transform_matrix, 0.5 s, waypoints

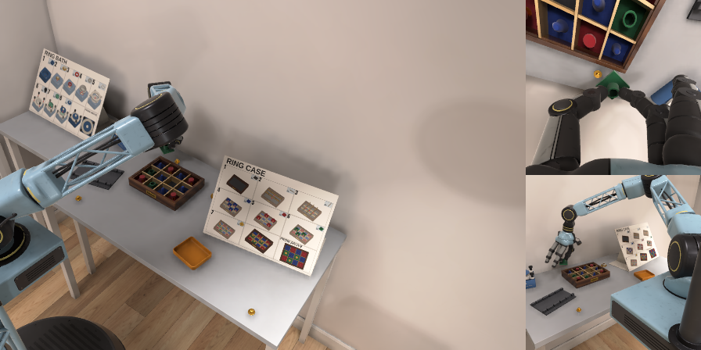R 801 91 911, 17 12 -98, -35 93 5, 17, tips 0 -21 175, 30 105 172, 0 19 177, -30 100 174. Camera -209 -905 1987, 67 35 -65, 54 -83 11
matrix: -0.921 -0.351 0.171 0.801 -0.335 0.935 0.119 0.091 -0.201 0.052 -0.978 0.911; gripper: 0.017; thumb: 0.000 -0.021 0.175; index: 0.030 0.105 0.172; middle: 0.000 0.019 0.177; ring: -0.030 0.100 0.174

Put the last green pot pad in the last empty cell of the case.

matrix: -0.931 0.261 0.256 0.750 0.266 0.964 -0.016 0.032 -0.251 0.053 -0.966 0.916; gripper: 0.002; thumb: 0.000 -0.014 0.173; index: 0.030 0.104 0.172; middle: 0.000 0.007 0.173; ring: -0.030 0.095 0.176
